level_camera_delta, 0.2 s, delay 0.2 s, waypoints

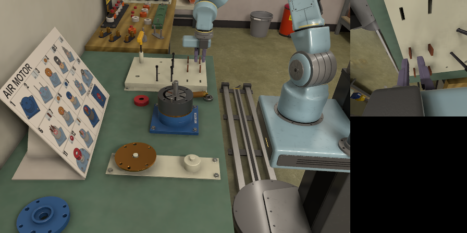R 115 515 1117, 0 100 -1, -100 0 3, 17. Base. Camera 574, 1 58 81, 100 -2 0

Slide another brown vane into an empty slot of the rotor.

R501501504500501500500 B500500500
